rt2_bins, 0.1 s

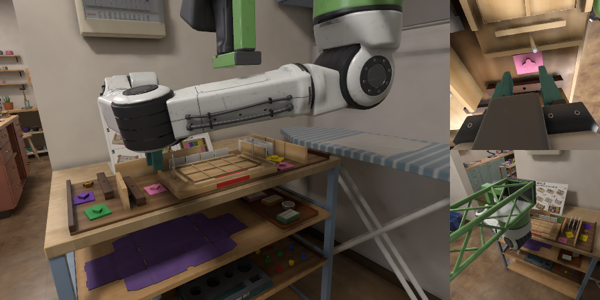R 737 311 930, 0 0 -100, -99 -15 0, 47. Base. Camera -27 427 1162, 88 -40 -26, -43 -90 -5

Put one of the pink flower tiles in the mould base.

0 127 129 120 128 128 128 129 128 128 128
